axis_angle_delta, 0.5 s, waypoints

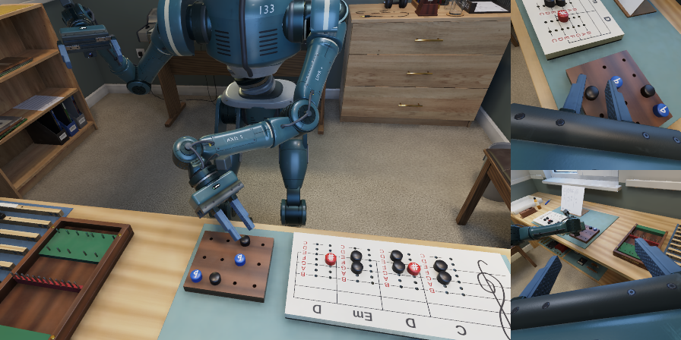R 294 -360 1099, 75 59 -31, 64 -76 10, 110. L 583 56 832, 48 64 -60, 80 -60 0, 30. Base. Camera 1001 184 1349, -76 -16 -63, -16 99 -6

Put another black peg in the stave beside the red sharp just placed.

right position: 0.0 0.0 0.0
left position: 0.0 0.2 -2.6; rotation: -0.13 0.01 0.99 0.4
base: 0.0 0.0 0.0
